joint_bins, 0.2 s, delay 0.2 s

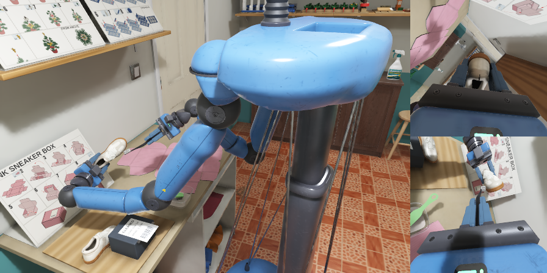R joints -32 8 130 11 -81 107, 491 91 276, 60 60 -54, 65 4 76, 9. L joints 24 27 62 91 -89 -146, 647 223 197, 43 -90 1, 51 25 83, 45. Torso joints 677. Base. Camera -282 793 807, 51 -73 -46, -83 -56 -3

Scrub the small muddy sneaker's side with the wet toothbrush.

128 128 128 128 129 128 0 128 128 128 128 128 128 96 128 128 128 128
